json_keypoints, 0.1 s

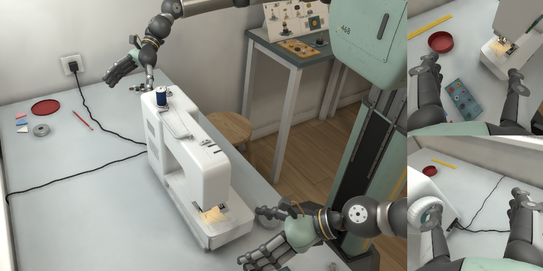R 697 -311 1007, 61 61 -51, 71 -70 2, 126, tips 0 -74 145, 23 74 147, 0 74 147, -23 73 146. L 519 263 909, 65 -46 -61, -58 -82 0, 126, tips 0 75 145, 23 -74 147, 0 -74 147, -23 -74 147. Base. Camera 777 636 1553, -26 -73 -63, -95 32 1
{"right": {"points": [624.4, -383.7, 1067.8, 645.2, -259.7, 1005.2, 749.6, -361.9, 1008.0], "thumb": [0.0, -74.4, 145.2], "index": [23.0, 73.6, 146.6], "middle": [0.0, 73.8, 146.7], "ring": [-23.0, 73.5, 146.4]}, "left": {"points": [441.1, 318.3, 981.4, 476.5, 203.4, 908.8, 561.1, 322.5, 908.4], "thumb": [0.0, 75.4, 145.1], "index": [23.0, -74.1, 146.5], "middle": [0.0, -74.1, 146.5], "ring": [-23.0, -74.1, 146.5]}, "base": [0.0, 0.0, 0.000]}

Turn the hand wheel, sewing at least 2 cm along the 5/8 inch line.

{"right": {"points": [620.7, -375.8, 1071.9, 642.8, -250.9, 1011.4, 745.8, -354.4, 1011.6], "thumb": [0.0, -87.1, 138.7], "index": [23.0, 73.4, 146.9], "middle": [0.0, 73.6, 147.0], "ring": [-23.0, 73.3, 146.7]}, "left": {"points": [439.9, 318.5, 981.9, 475.4, 203.4, 909.6, 559.9, 322.6, 909.0], "thumb": [0.0, 75.8, 144.9]}, "base": [-0.5, 0.0, 0.000]}
